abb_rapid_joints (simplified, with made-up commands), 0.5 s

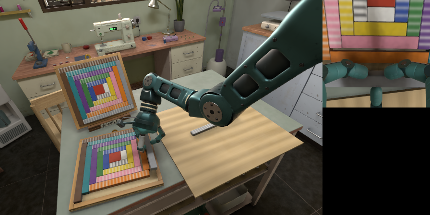R joints -3 24 64 42 -106 60, 484 109 60, 6 14 -99, 58 -81 -8, 29, tips 0 -22 136, 19 11 135, -21 12 137. Torso joints 789. Base. Camera 73 330 583, 64 -48 -60, -64 -76 -7
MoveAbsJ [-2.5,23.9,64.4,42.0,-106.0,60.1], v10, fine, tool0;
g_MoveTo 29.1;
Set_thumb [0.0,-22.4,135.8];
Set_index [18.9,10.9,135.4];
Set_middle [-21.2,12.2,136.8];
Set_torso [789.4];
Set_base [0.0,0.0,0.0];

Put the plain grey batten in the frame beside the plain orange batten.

MoveAbsJ [-2.2,24.1,59.9,41.3,-102.2,57.1], v40, fine, tool0;
g_MoveTo 14.7;
Set_thumb [0.0,-21.1,135.1];
Set_index [16.1,9.6,133.9];
Set_middle [-15.9,9.1,133.6];
Set_base [0.1,0.0,0.0];
